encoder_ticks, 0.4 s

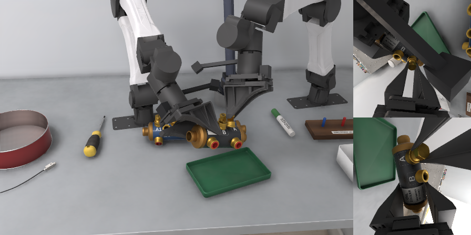R joints 9 -29 145 10 76 71, 359 -172 137, 74 36 -56, 43 38 82, 53. L joints 62 23 72 60 114 104, 317 -115 166, 54 -14 -83, -59 64 -50, 17. Camera 999 -386 636, -82 17 -55, 20 98 0
2145,1713,3702,2159,2909,2855,53,2752,2312,2868,2728,3349,3231,17

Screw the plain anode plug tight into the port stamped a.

2145,1713,3702,2159,2908,2857,42,2752,2384,2735,2791,3349,2879,7
